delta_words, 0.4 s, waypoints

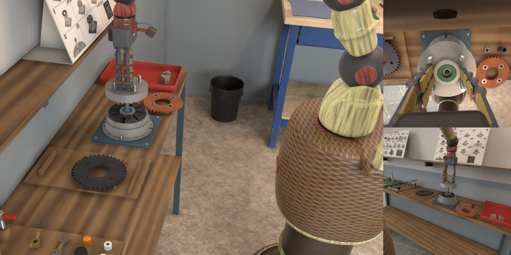R -167 613 1210, 0 100 1, 14 -1 99, 56. Base. Camera 800, 3 54 84, 100 -6 0

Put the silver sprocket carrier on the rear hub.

R down 8 tipaway 0 close 12 B500500500
